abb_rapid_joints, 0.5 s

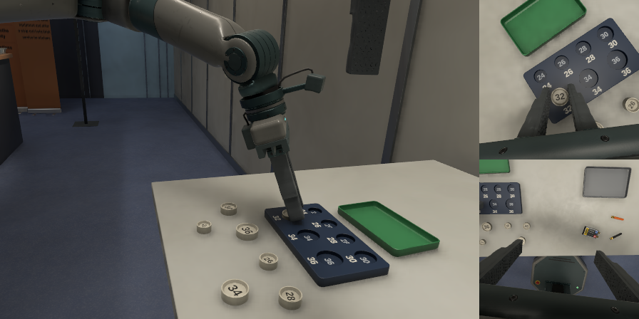R joints 112 2 -87 73 -70 100 -107, 597 87 286, 0 0 -100, 0 -100 0, 128. L joints 111 62 -124 107 84 -54 30, 640 397 32, 33 -9 -94, -28 -96 0, 31. Torso joints 602. Camera 457 -109 294, 15 93 -32, 99 -15 4
T_ROB_R: MoveAbsJ [111.8,2.0,-86.7,73.1,-70.2,99.8,-106.6], vmax, fine, tool0;
T_ROB_R: g_MoveTo 128.0;
T_ROB_L: MoveAbsJ [110.5,62.3,-124.2,106.9,83.8,-54.2,29.7], vmax, fine, tool0;
T_ROB_L: g_MoveTo 31.0;
Set_torso [601.6];

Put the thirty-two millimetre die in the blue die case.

T_ROB_L: MoveAbsJ [110.5,62.3,-124.3,106.8,83.8,-54.0,29.6], vmax, fine, tool0;
T_ROB_L: g_MoveTo 48.1;
